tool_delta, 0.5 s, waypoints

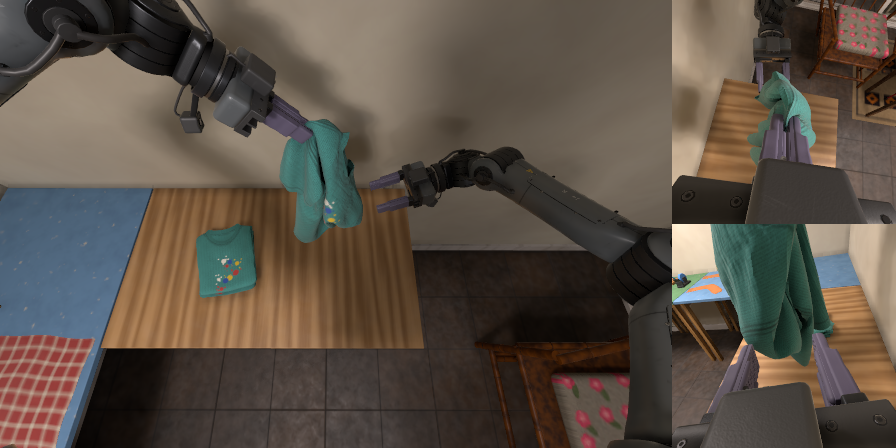R 103 553 321, -95 24 -21, -21 0 98, 55. L -53 314 301, 71 71 0, 0 0 -100, 4. Base. Head 0 66. Camera 926, 0 91 41, 100 0 0

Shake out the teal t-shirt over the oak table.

R510507501530503493500 L499500500500500500496 B500500500 E497500
